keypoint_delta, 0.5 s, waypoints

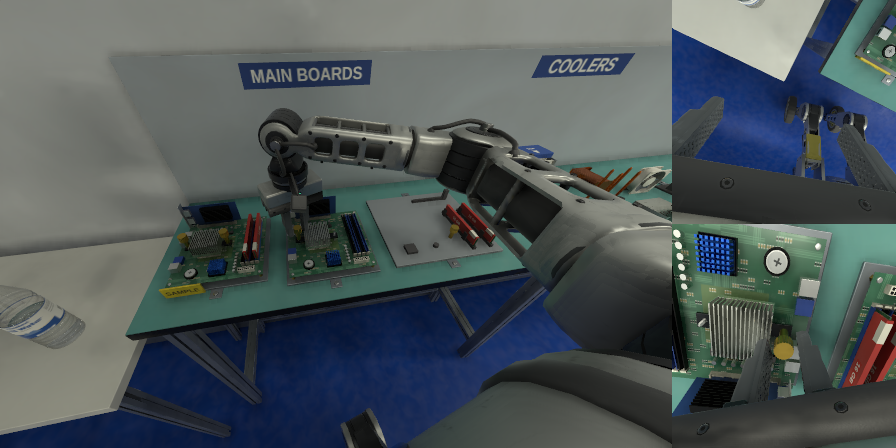R -86 341 360, -1 100 3, -85 0 -53, 25. L -447 173 120, 0 100 0, 92 0 39, 110. Base. Camera 407, 0 68 74, 100 0 0

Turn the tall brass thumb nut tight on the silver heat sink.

R500499504457500519542500467 L500500500 B500500500
